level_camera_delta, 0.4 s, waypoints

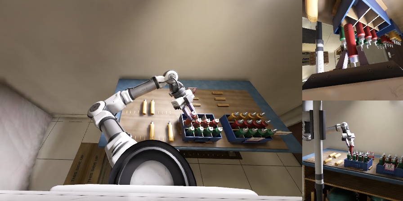R 208 473 269, 53 64 -56, 72 0 69, 29. Base. Camera 1452, 0 79 61, 100 0 0

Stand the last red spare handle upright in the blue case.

R504502497500500500488 B500500500
